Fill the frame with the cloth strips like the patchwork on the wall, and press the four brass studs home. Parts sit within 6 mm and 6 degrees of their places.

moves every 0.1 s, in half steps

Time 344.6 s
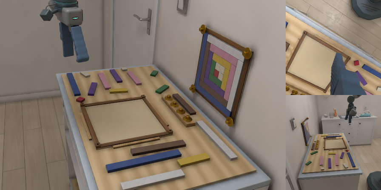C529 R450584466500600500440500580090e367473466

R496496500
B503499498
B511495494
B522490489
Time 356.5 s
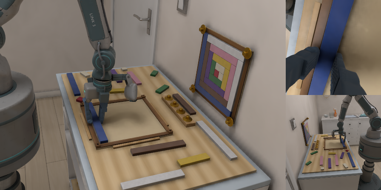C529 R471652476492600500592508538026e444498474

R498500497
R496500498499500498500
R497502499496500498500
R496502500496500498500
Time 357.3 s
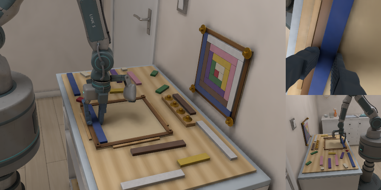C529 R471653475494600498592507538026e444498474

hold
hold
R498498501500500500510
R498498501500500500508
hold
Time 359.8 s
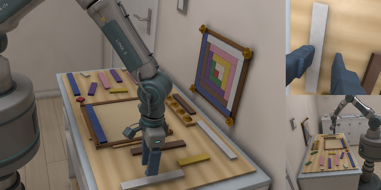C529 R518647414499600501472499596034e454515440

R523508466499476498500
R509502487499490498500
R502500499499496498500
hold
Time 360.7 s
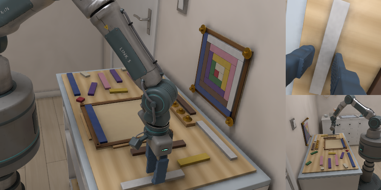C529 R520650411500600500464500593034e456519437

R498524501
R497520502
R497512502
hold
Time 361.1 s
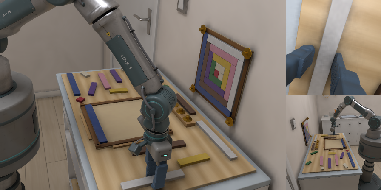C529 R520655411500600500464500593034e458522437

R498500501
hold
hold
R498500501500500500489
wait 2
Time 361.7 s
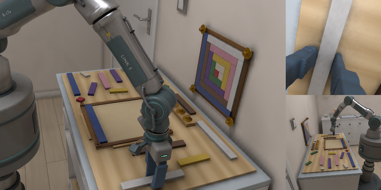C529 R520655411500600500464500593026e458522437

hold
R498496501499500498495
R497490502
R493476512
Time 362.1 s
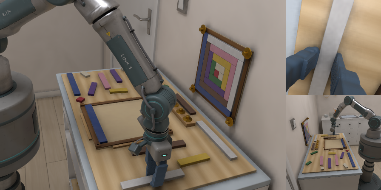C529 R520654411500600499464501593026e458522437

R489458528
R481450555497500499500
R471454585
R464466606497498499500
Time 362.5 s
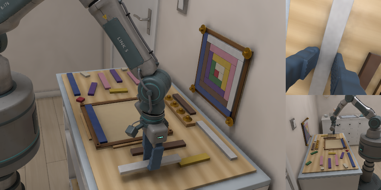C529 R518647419501600498464502593026e453512444

R461482617497498499500
R459496621497498499500
R459504621497498499500
R460508611497498499500
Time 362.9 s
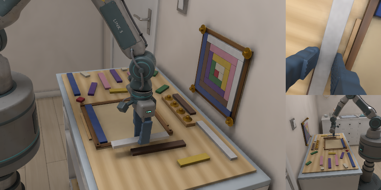C529 R509644447502600495463506593026e450504459

R466510595
R475510568500500500500
R486506537
R494502516
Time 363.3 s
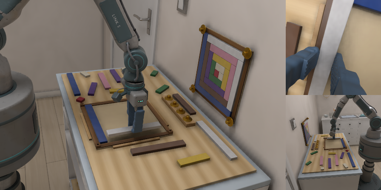C529 R504647461502600493463507592026e449503468

hold
R497498502
hold
R498498501499500498500
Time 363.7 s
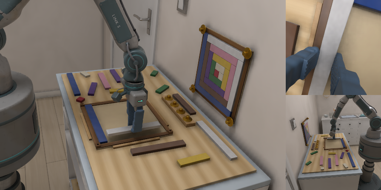C529 R504647462502600494463507593026e449503468

hold
hold
R497504499
R499512498
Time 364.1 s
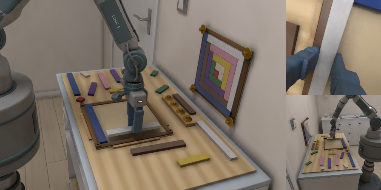C529 R504648462502600493463507593026e450503468

R499520498
R497522499
R497518499
R496510498
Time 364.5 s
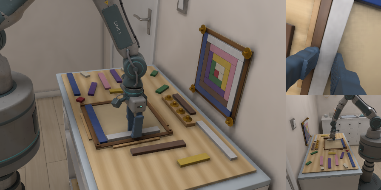C529 R504652462502600493463507593026e452506468

R498502497
R495498496
hold
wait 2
R497498499500500500510
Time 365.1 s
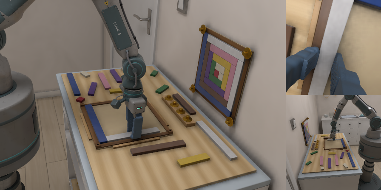C529 R503653461503600493463507592026e453506467

R497498499500500500508
hold
hold
R497496502
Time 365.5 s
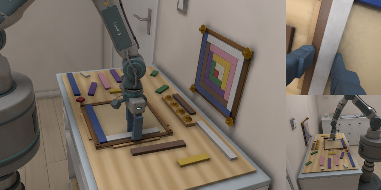C529 R503653461503600494463507592034e453507467

R495494508
R495492508
R496488505
R497482502
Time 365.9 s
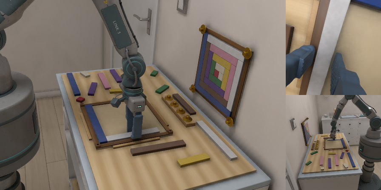C529 R503652462503600493463507592034e452506468

R498472501
R508472495
R524478485501500502500
R546488471504502502500
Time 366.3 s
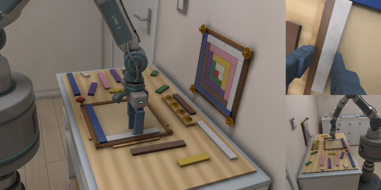C529 R504647461502600494463507592034e450504467

R569496456506504501500
R578502450506504501500
R574504453506504501500
R556504464506504501500
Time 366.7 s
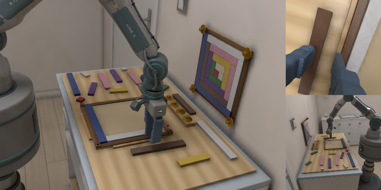C529 R521648451500600498465502594034e457512460

R532502480
R513498491
hold
hold
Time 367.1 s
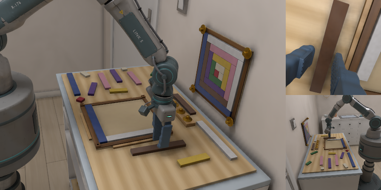C529 R526648448500600500466500594034e459515458

hold
R498506501
R498514501
R498522501
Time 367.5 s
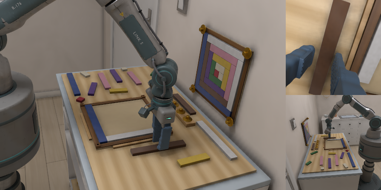C529 R526650448500600500466500594034e460516458

R498524501
R498520501
R498512501
hold
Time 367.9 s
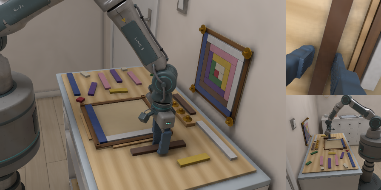C529 R526655448500600500466500594034e462519458

hold
hold
R497498499500500500489
hold
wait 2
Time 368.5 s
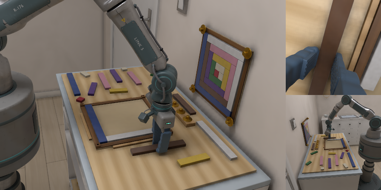C529 R526654448500600500466500594027e462519457

hold
R497500502500500500495
R497498502
R497494502
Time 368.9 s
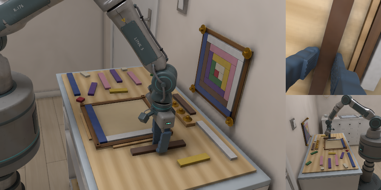C529 R526654448500600499466501594026e462519458

R497486502
R493468504500504500500
R485452510499512498500
R465450523497532499500
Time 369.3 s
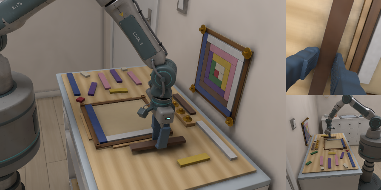C529 R525651449500600500468500595026e459515458

R442458535496552500500
R421474548496570500500
R406490558494582502500
R399498562494590502500
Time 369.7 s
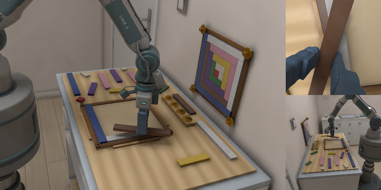C529 R512644457500600496510504599026e451504465

R401500564494592502500
R399502562495592503500
R401506561494590506500
R412510556497578507500
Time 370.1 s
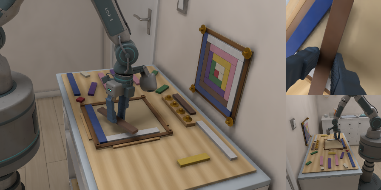C529 R489645471494600493575509566026e444498473

R429512545499564506500
R454510529499542503500
R475504513499522503500
R489500505
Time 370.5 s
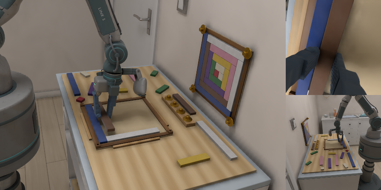C529 R478647478489599495592512538026e443498477

hold
hold
R499504498
R496512498502500499500
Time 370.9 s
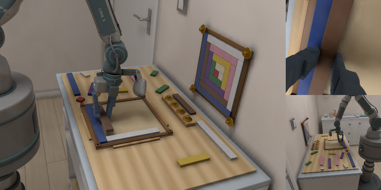C529 R478647478488599495592513537026e444498477

R496518498
R497520499
R499514498
R496508498
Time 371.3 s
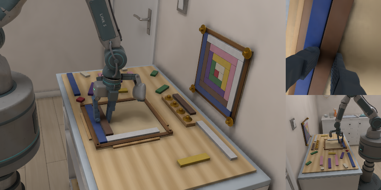C529 R478652478488599496592512537026e446501477

R495502496
R495500496
hold
hold
R496498498500500500510
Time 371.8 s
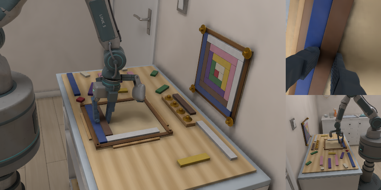C529 R477652477489599496592512537026e447501476

R496498498500500500508
hold
hold
R497498499
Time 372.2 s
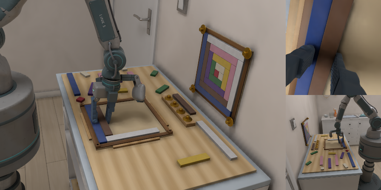C529 R477652477489599496592512537034e447501476

R501496502
R505494504
R505490504
R501484502
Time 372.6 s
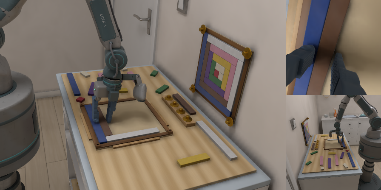C529 R478651478489599496592512537034e446501476

R499472506
R502460518
R507462545
R516472573501500497500
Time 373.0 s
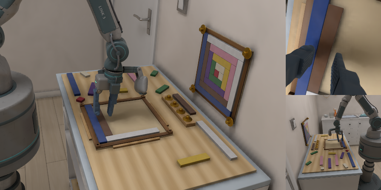C529 R479645482489599496592512537034e442497479

R523484599
R528492618502498496500
R529498626502498496500
R530498628502500496500
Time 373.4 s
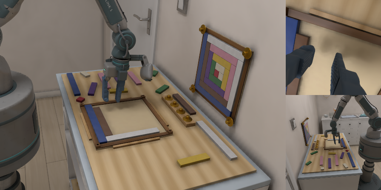C529 R486643505491600496592510538034e442499491

R529498626504500495500
R529498626504500495500
R530498628504500495500
R531500627504500495500
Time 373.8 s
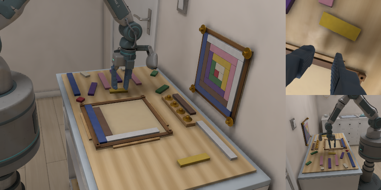C529 R491643529494600496592507538034e442505505

R531500627504498495500
R530500625504498495500
R530504625504500495500
R530510621504500495500
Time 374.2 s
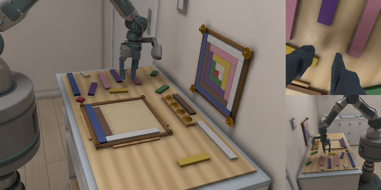C529 R498643556497600498592504539034e444515518

R527518606
R521520584502500496500
R515516552
R506506525503500498500
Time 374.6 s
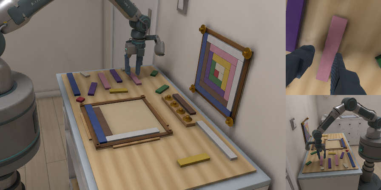C529 R503648577499600498592502539034e446527528

R503500505
hold
hold
hold
hold
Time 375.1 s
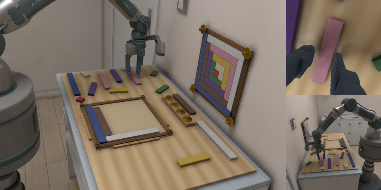C529 R504648579499600499592501539034e446527529

hold
R500498496
hold
R500498496
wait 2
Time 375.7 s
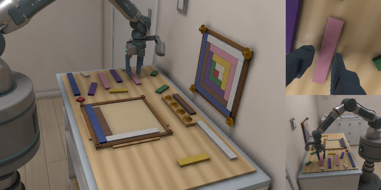C529 R504648578499600499592501539034e446527528

R500504496
R500512496
R500522496
R499524498502500499500
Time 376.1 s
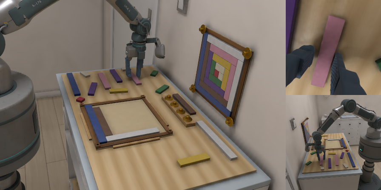C529 R504652578499600499592501539034e447529529

R499520498
R498510497
R498504497
hold
hold
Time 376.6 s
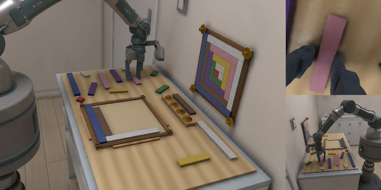C529 R504655578500600500592500539034e448530529

R499498498500500500489
hold
hold
hold
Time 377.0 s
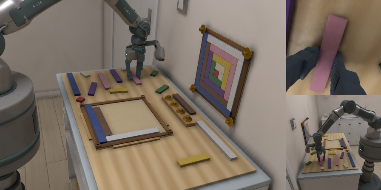C529 R504655578500600500592500539026e447530529

R499496498
R499490498500500500495
R498476494500498500500
R499456487500496500500
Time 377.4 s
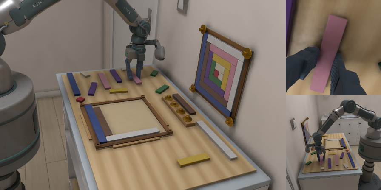C529 R504653578500600500592500540026e447529529

R499444465500488500500
R497446436499476503500
R496460405498462504500
R496478379498452504500
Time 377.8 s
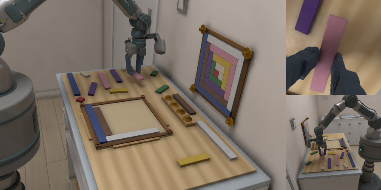C529 R504643566499600499584501555026e445518521

R495490366498448504500
R494496361495446503500
R496496360494444502500
R495498358494444502500
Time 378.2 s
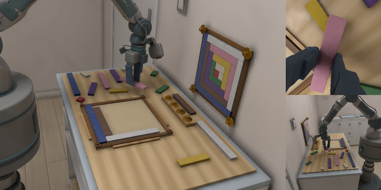C529 R503642537498600497556504583026e446509507

R495498358495444503500
R496498360494444502500
R497498362494444502500
R494498361493444500500
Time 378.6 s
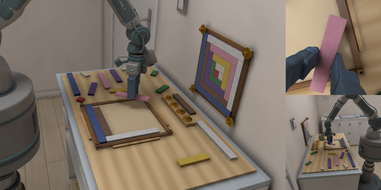C529 R502642508499600493518507598026e446503493

R497502362493444500500
R497508362493444500500
R497514373493450500500
R498518392494456499500
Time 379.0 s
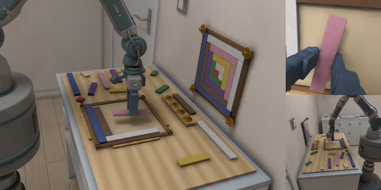C529 R501644479502599490478510597026e446501479

R498518423494468499500
R498512456497482499500
R499504484497492499500
hold
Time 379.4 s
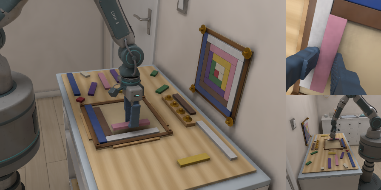C529 R501647468504599489463512592026e448502473

hold
hold
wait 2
R498498504
hold
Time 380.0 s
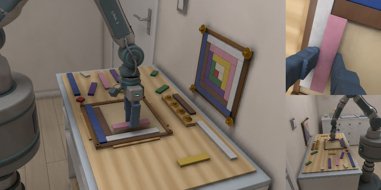C529 R501647468504599488463512592026e448502473

hold
hold
R497504499
R499512498
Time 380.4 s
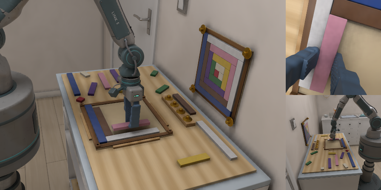C529 R501647469504599488463512592026e448502473

R499518498
R498518501
R496514500
R496508498
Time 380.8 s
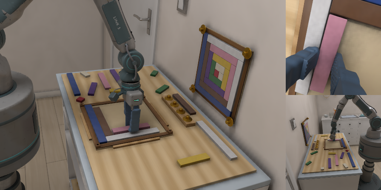C529 R501652468504599488463512592026e451505473

R495502496
R495498496
R496498498
hold
hold
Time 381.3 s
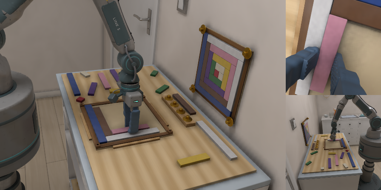C529 R501652467504599488463512592026e451505473

R497498499500500500510
R498498501500500500508
hold
hold
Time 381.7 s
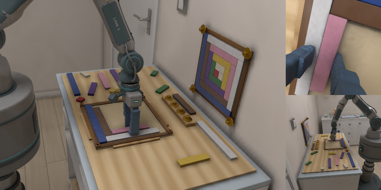C529 R501652468504599489463512592034e451505473

R497496502
R494494506
R495490508
R496488505
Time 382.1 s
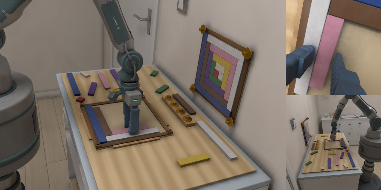C529 R500651468504599488463512592034e451504473

R497478502
R497464502
R496458512502506499500
R492466531502512499500
